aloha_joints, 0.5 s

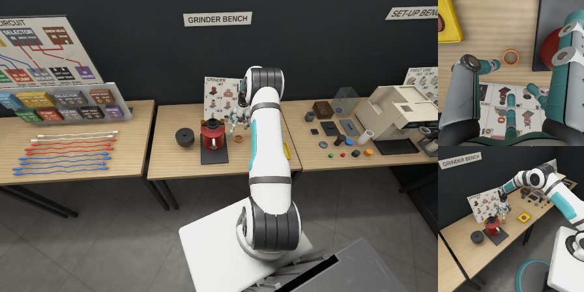R joints 25 63 71 0 47 -38, 651 -275 163, -1 0 -100, 97 23 -1, 68, tips 0 -44 146, 110 -36 132, 24 34 146, -24 33 146, -111 -36 130. Torso joints 831. Base. Camera 10 155 1007, 52 -24 -82, -41 -91 0
[0.436, 1.092, 1.238, 0.000, 0.816, -0.668, 0.43, 0.000, -0.044, 0.146, 0.110, -0.036, 0.132, 0.024, 0.034, 0.146, -0.024, 0.033, 0.146, -0.111, -0.036, 0.130, 0.831, 0.000, 0.000, 0.000]

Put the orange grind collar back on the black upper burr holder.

[0.438, 1.290, 1.119, 0.000, 0.728, -1.135, 0.45, 0.000, -0.044, 0.147, 0.113, -0.037, 0.129, 0.026, 0.036, 0.147, -0.026, 0.035, 0.147, -0.112, -0.036, 0.129, 0.831, 0.000, 0.000, 0.000]
